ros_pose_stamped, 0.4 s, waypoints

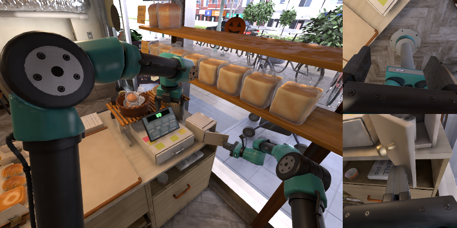R 825 -93 772, 39 91 -17, 92 -40 0, 0. L 584 203 1149, 0 0 -100, 0 -100 0, 94. Camera 54 27 1518, 78 25 -58, 30 -95 0
right_pose: {position: {x: 0.8250, y: -0.0930, z: 0.7723}, orientation: {x: -0.640, y: -0.420, z: -0.537, w: 0.355}}
right_gripper: {position: 0.0000}
left_pose: {position: {x: 0.5838, y: 0.2032, z: 1.1486}, orientation: {x: -1.000, y: 0.000, z: 0.000, w: 0.000}}
left_gripper: {position: 0.0940}

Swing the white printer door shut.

right_pose: {position: {x: 0.8895, y: -0.0774, z: 0.7718}, orientation: {x: -0.694, y: -0.402, z: -0.514, w: 0.304}}
right_gripper: {position: 0.0003}
left_pose: {position: {x: 0.5839, y: 0.2031, z: 1.1486}, orientation: {x: -1.000, y: 0.000, z: 0.000, w: 0.000}}
